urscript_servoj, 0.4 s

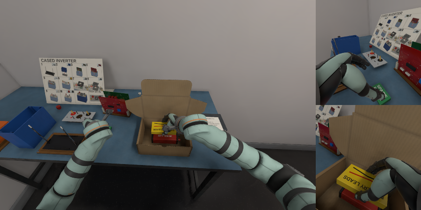R joints 49 32 -44 116 52 -90 105, 491 -1 122, 5 47 -88, 100 0 6, 51, tips 12 8 105, 18 71 105, 4 72 105. L joints 21 23 -12 119 16 -122 150, 515 317 108, 67 1 -74, -9 -99 -9, 70, tips 12 2 105, 18 -81 106, 3 -81 106. Torso joints 238. Base. Camera 150 5 569, 74 4 -67, 5 -100 -1
servoj([0.8499, 0.5551, -0.7729, 2.0248, 0.9043, -1.5658, 1.8369]) # right
rq_move(95) # right
set_thumb([0.012, 0.008, 0.105]) # right
set_index([0.018, 0.071, 0.105]) # right
set_middle([0.004, 0.072, 0.105]) # right
servoj([0.3634, 0.3985, -0.2164, 2.0847, 0.2715, -2.1277, 2.6104]) # left
rq_move(34) # left
set_thumb([0.012, 0.002, 0.105]) # left
set_index([0.018, -0.081, 0.106]) # left
set_middle([0.003, -0.081, 0.106]) # left
set_torso([0.238])
set_base([0.000, 0.000, 0.0000])

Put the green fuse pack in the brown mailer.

servoj([0.8497, 0.5558, -0.7721, 2.0267, 0.9053, -1.5666, 1.8374]) # right
rq_move(141) # right
set_thumb([0.013, 0.029, 0.102]) # right
set_index([0.017, 0.057, 0.104]) # right
set_middle([0.004, 0.066, 0.105]) # right
servoj([0.3639, 0.3242, -0.2125, 1.9431, 0.1207, -2.0348, 2.6348]) # left
rq_move(35) # left
set_base([0.000, 0.000, -0.0005])
